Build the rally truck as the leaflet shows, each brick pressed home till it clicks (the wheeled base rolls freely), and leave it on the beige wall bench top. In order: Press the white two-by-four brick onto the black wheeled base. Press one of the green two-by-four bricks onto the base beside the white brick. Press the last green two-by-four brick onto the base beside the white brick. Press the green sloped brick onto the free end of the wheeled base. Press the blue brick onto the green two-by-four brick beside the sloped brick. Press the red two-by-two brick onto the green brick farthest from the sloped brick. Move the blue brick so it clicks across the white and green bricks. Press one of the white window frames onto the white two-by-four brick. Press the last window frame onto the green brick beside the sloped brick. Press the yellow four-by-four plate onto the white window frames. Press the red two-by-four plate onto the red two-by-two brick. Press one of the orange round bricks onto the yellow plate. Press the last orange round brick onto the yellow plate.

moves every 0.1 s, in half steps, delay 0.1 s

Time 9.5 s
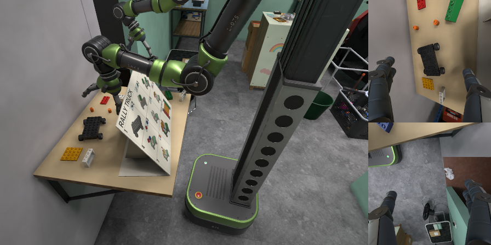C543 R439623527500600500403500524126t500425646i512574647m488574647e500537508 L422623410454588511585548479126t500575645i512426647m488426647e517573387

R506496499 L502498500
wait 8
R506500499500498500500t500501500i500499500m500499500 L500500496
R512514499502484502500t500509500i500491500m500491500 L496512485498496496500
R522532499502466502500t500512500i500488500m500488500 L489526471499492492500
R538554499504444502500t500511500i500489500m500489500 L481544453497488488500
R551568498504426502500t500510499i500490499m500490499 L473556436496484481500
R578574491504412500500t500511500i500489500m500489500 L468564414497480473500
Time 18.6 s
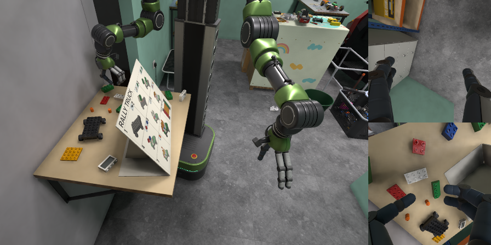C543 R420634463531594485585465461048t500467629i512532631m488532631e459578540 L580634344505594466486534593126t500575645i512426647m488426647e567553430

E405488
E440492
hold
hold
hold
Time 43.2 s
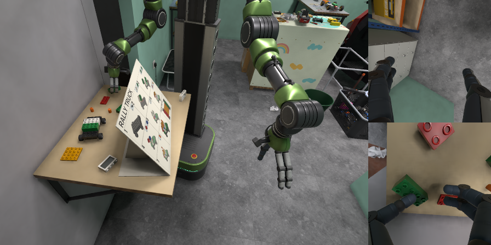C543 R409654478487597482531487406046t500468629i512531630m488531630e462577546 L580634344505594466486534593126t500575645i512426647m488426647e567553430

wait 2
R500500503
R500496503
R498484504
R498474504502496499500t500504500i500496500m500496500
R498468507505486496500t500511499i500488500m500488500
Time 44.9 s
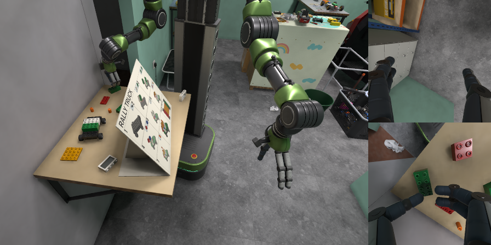C543 R407647484500600499570500429019t500481629i512517630m488518630e463577546 L580634344505594466486534593126t500575645i512426647m488426647e567553430

R496516514i500501501
R498516507500494500500
Ri500501500
hold
hold
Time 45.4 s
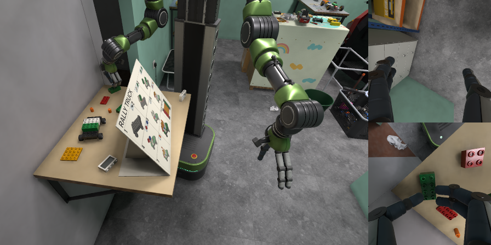C543 R407650486500600500575500434019t500481629i512517631m488517631e463577547 L580634344505594466486534593126t500575645i512426647m488426647e567553430

hold
R500508500
R500518500500502500500
R500526500
R498526501
R498524501
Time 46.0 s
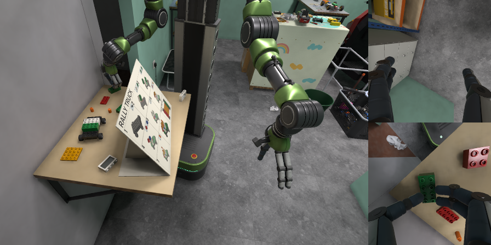C543 R407653486500600500574500433019t500481629i512518631m488517631e463577546 L580634344505594466486534593126t500575645i512426647m488426647e567553430

R500518503
R500512503
hold
hold
hold
Rt500504501i500495500m500495500
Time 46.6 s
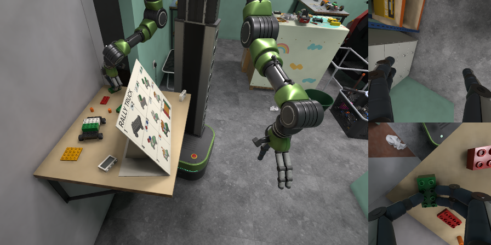C543 R407656486499600500574500433019t500482629i512518631m488517631e463577546 L580634344505594466486534593126t500575645i512426647m488426647e567553430

hold
Rt500504501i500495500m500495500
Rt500500499i500499499m500499499
Rt500503498i500498498m500498498
Rt500504497i500497497m500497497
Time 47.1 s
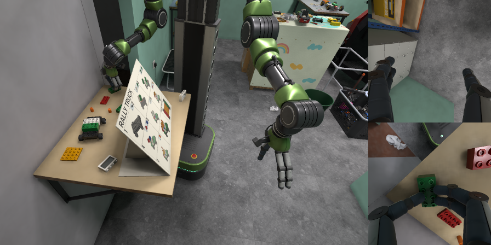C543 R407656486499600500574501433015t500483629i512515631m488515631e462577546 L580634344505594466486534593126t500575645i512426647m488426647e567553430

Ri500497498m500497498
Ri500497499
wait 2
R501498502
R501494502
R500484503499502498500
R497476503497510497500
R497476503493528495500
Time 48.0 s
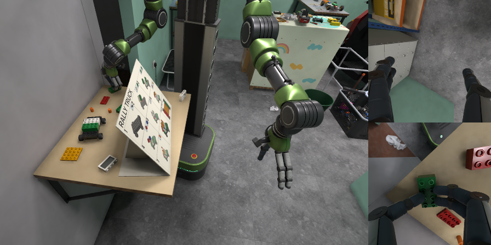C543 R407654486500600500574500433015t500483629i512515631m488515630e463577546 L580634344505594466486534593126t500575645i512426647m488426647e567553430

R497482505489548493500
R498490504485570491500
R497494503481588489500
R497498500478604492500
R500498497476614496500
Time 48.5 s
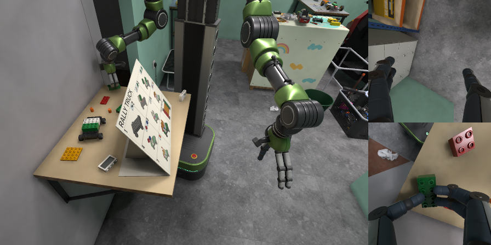C543 R406651486503599488536488407015t500483629i512515631m488515630e463577542 L580634344505594466486534593126t500575645i512426647m488426647e567553430

R504500492479620499500
R507498487481624502500
R509496480485626504500
R510494471490626503500
R513490459494626499500
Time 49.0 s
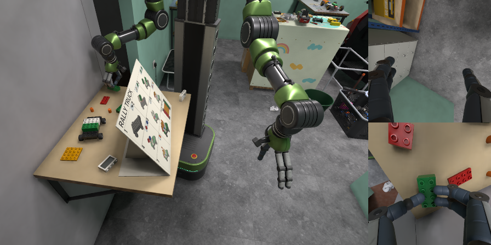C543 R407651482485596478450473418015t500483629i512515631m488515630e464577542 L580634344505594466486534593126t500575645i512426647m488426647e567553430

R514484447498628494500
R517480435498628488500
R518476424499626483500
R518472411495626478500
R515466398491624473500
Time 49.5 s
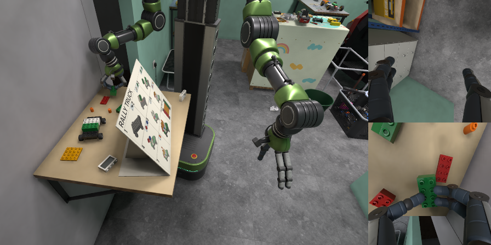C543 R410648471476597495404476485015t500483629i512515631m488515630e460578538 L580634344505594466486534593126t500575645i512426647m488426647e567553430

R507464384486624473500
R498462370483622475500
R484466362482618481500
R469468360486610486500
R459476369490598490500
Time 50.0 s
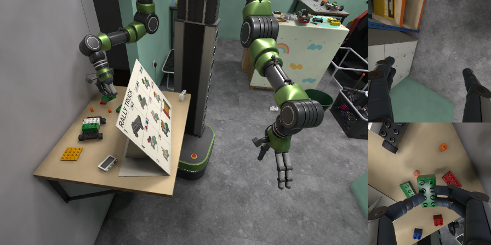C543 R411640442495600501434496575015t500483629i512515631m488515630e450579525 L580634344505594466486534593126t500575645i512426647m488426647e567553430

R454482383492582493500
R455492403495564497500
R460502425497548497500
R472512453499530498500
R485518479
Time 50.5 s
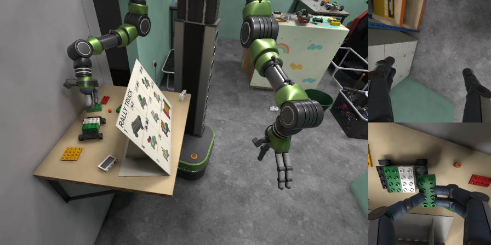C543 R403638420501600499481501598015t500483629i512515631m488515630e442576511 L580634344505594466486534593126t500575645i512426647m488426647e567553430

R495514497
hold
R500502503
hold
hold
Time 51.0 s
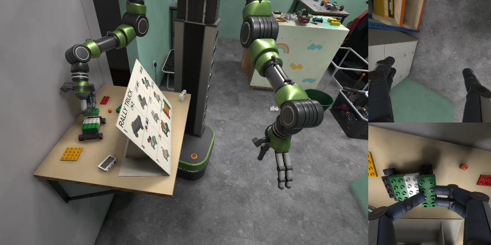C543 R402640418500600499485501599015t500483629i512515631m488515630e442576511 L580634344505594466486534593126t500575645i512426647m488426647e567553430

hold
hold
R500504503
R500510503500500503500
R500516503
R500516503
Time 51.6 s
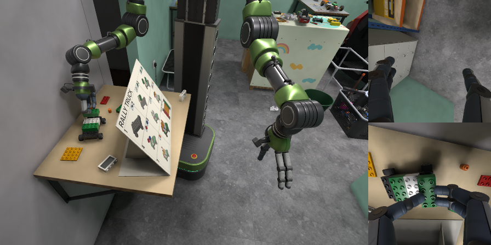C543 R402642418500600499485501599015t500483629i512515631m488515630e442576511 L580634344505594466486534593126t500575645i512426647m488426647e567553430

R501514502
R500512500500498500500
R502510499
R502508499
R500508500
